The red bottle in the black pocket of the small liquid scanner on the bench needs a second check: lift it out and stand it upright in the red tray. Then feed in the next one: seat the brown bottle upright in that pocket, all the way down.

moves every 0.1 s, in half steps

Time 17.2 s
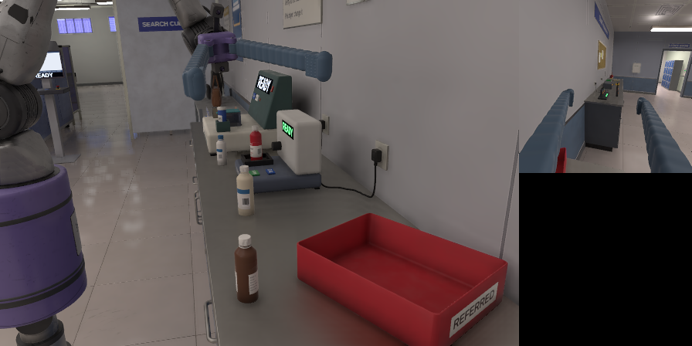C517 R502511417534515407406507467190e409403510

R498498499500500500460
R499496512502498501460
R500494533502494501460
R499492560503488502460
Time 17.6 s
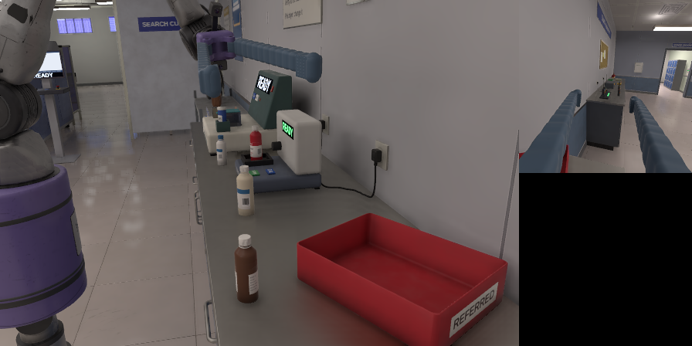C517 R503511422537516408407507464143e408403511

R501492584505482504460
R499490600506478505468
R500490608507476508500
R500494608507474508500
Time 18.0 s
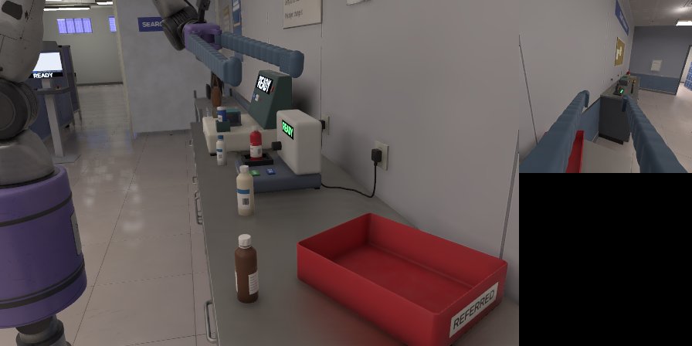C517 R503509444551521416414505449100e395397516

R500498611507474508500
R499498610507474508500
R499500610508474509500
R499502610508472509500
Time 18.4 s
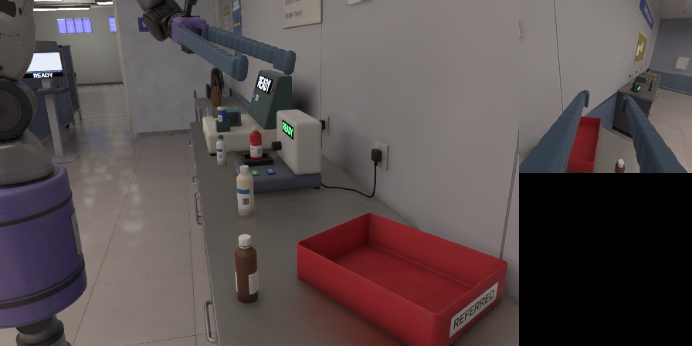C517 R503510468564527428425503434100e381393519

R495504612507472508500
R495508612505472509500
R496510610505472509500
R495510612505472509500
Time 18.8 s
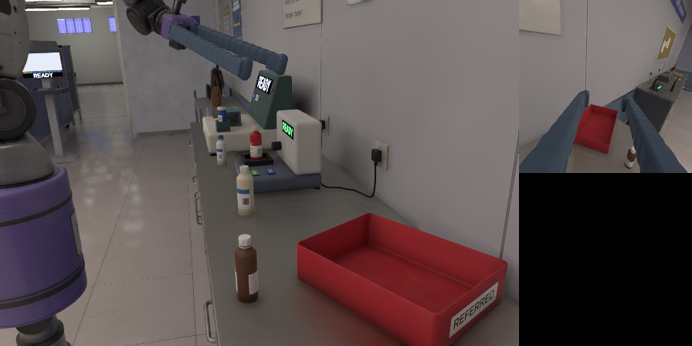C517 R502512492575533443439501421100e369390518

R493512611505472509500
R493514611504470511500
R492516610504470511500
R489518610504470511500
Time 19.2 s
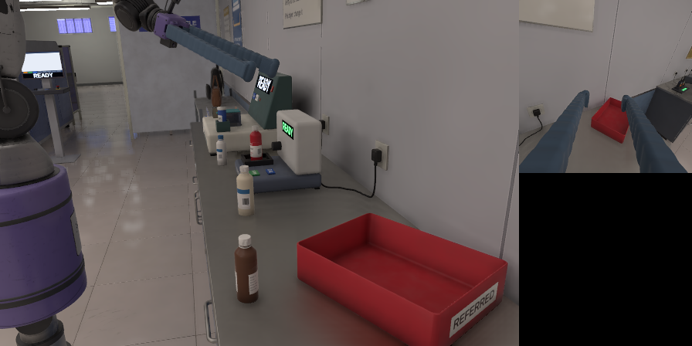C517 R501515516582539459456499410100e362389517

R490520611505470509500
R489522610504470511500
R487524609504470511500
R487524609504472511500
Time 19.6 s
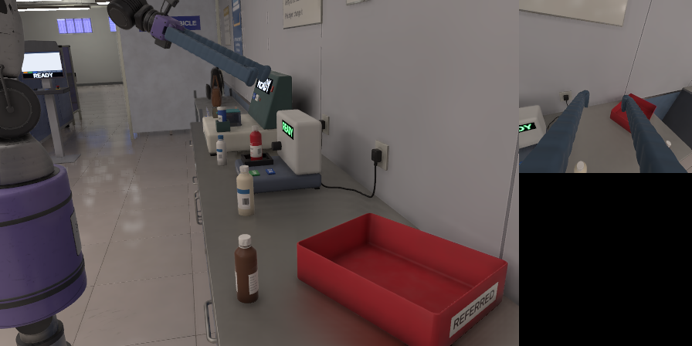C517 R498520539586545477475498403100e358388517

R487528609504472511500
R486530607501470511500
R484530606501470511500
R482532605501472511500
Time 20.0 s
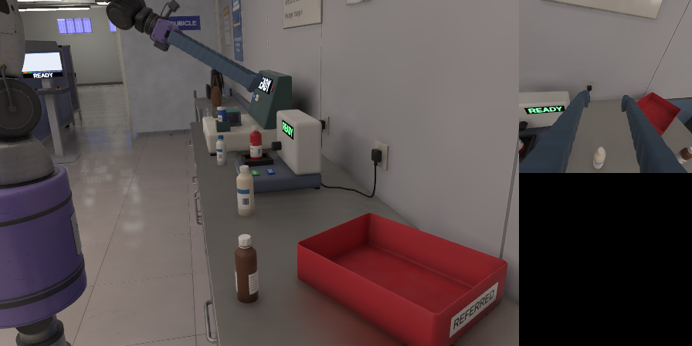C517 R495527562585551493494498400100e358389519

R483534608503472510500
R481534607503472510500
R481536604501472511500
R481538604501472511500
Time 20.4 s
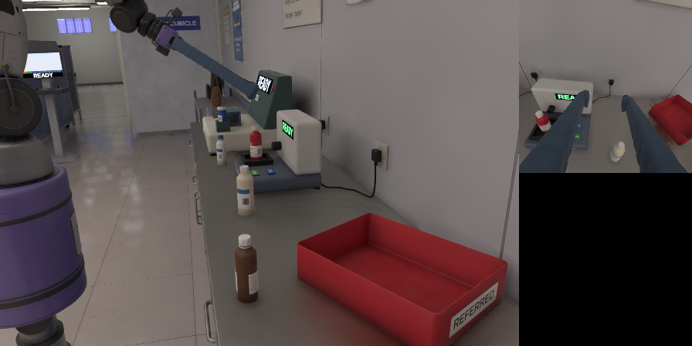C517 R491535585582557509512498401100e361390524

R481540604501474511500
R478540601500474510500
R478542601500474510500
R476544600500474510500
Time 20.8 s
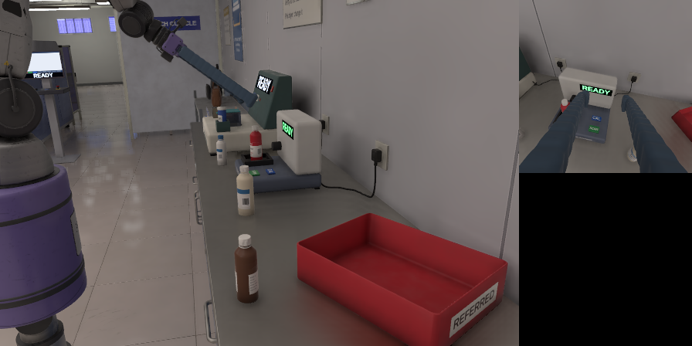C517 R487545607575563521529498404100e366392532

R479544600500474510500
R474546599500476510500
R474546599500476510500
R475546595498476509500
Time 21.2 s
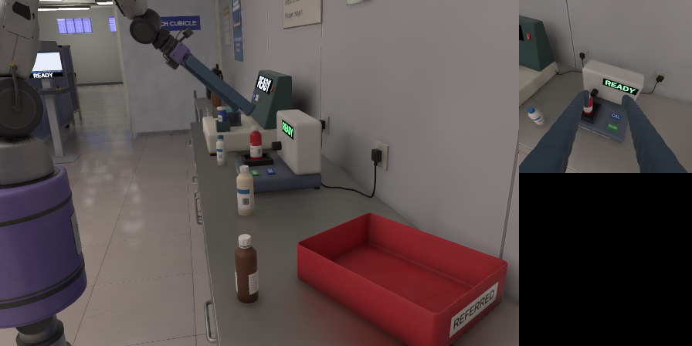C517 R482556628566568531544498410100e373396543

R477544589498478509500
R480536575501482508500
R484526553501486506500
R492512530
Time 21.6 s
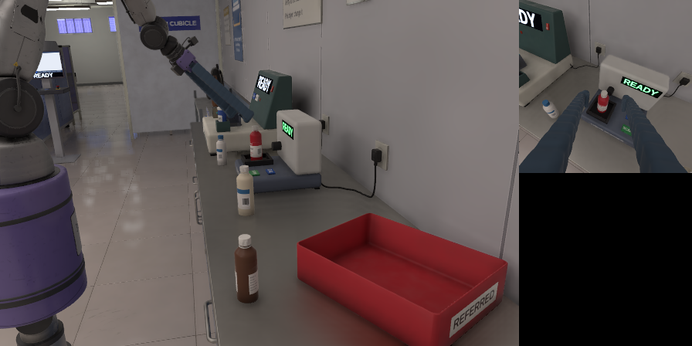C517 R479563642560571537554499416100e378400551

R496502512502496501500
R498496503
hold
hold
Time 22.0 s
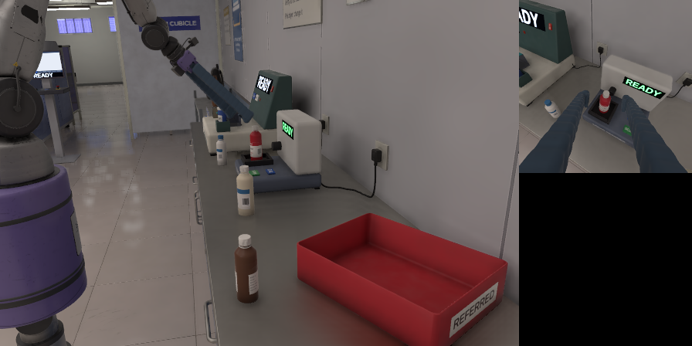C517 R478563642559571538554500416100e378400552

hold
hold
R498494499
hold
hold
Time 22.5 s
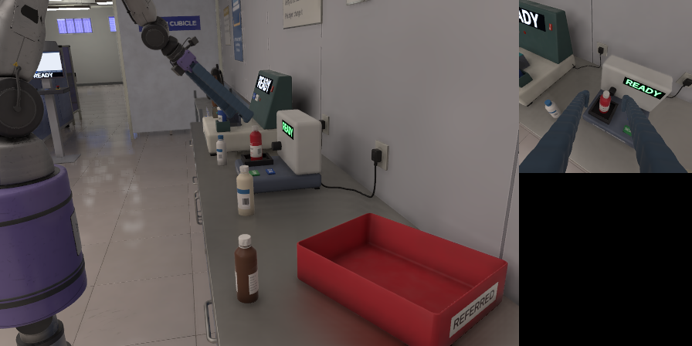C517 R478563642559571538554500416100e378400551

hold
R506514505
R517532511
R529554518
